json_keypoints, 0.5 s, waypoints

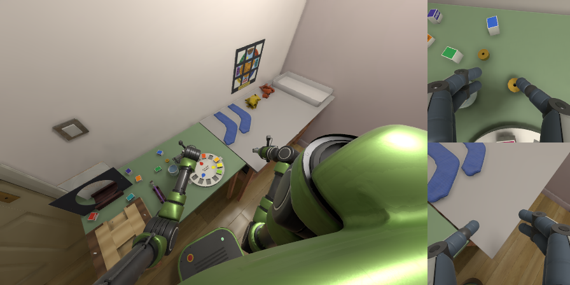R 401 -500 942, 52 -48 -71, -51 -84 19, 60, tips 0 -39 145, 12 38 147, -12 38 147. L 636 -47 835, 46 50 -73, 53 -82 -23, 52, tips 0 35 146, 12 -34 146, -12 -34 147. Base. Camera 101 -34 1610, 55 -26 -79, -43 -90 0
{"right": {"points": [338.9, -441.7, 1026.2, 421.8, -466.1, 933.8, 380.8, -533.0, 949.3], "thumb": [0.0, -39.0, 145.4], "index": [11.5, 38.1, 146.6], "middle": [-11.5, 38.1, 146.6]}, "left": {"points": [581.4, -107.7, 923.4, 655.0, -76.7, 826.8, 617.2, -17.8, 843.7], "thumb": [0.0, 35.5, 145.5], "index": [11.5, -33.6, 146.4], "middle": [-11.5, -33.6, 146.6]}, "base": [0.0, 0.0, 0.000]}

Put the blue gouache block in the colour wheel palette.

{"right": {"points": [338.9, -441.6, 1026.2, 421.7, -466.2, 933.9, 380.8, -532.8, 949.3], "thumb": [0.0, -38.7, 145.5]}, "left": {"points": [683.8, -6.6, 912.0, 768.2, 31.2, 827.6, 729.8, 89.1, 845.5], "thumb": [0.0, 35.6, 145.8], "index": [11.5, -33.1, 146.6], "middle": [-11.5, -34.3, 146.6]}}
